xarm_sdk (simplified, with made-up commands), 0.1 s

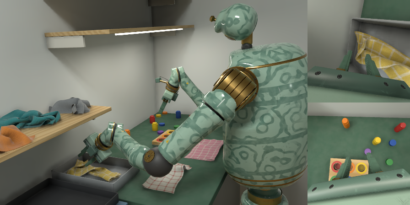R 553 -285 157, 47 1 -88, 22 -97 11, 45. L 687 206 64, 77 -1 -64, -64 1 -77, 38. Base. Camera -107 1129 579, 43 -87 -24, -90 -43 -5
right.set_servo_cartesian([552.8, -284.5, 157.0, 172.6, -27.3, 16.5])
right.set_gripper_position(348)
left.set_servo_cartesian([686.8, 205.8, 64.1, -129.8, 0.3, -90.8])
left.set_gripper_position(291)
base.move(0.0, 0.0, 0.0)

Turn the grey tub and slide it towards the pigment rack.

right.set_servo_cartesian([552.7, -284.5, 157.1, 172.6, -27.3, 16.5])
left.set_servo_cartesian([662.4, 205.2, 75.6, -130.8, 0.3, -90.3])
base.move(0.0, 0.2, 0.0)
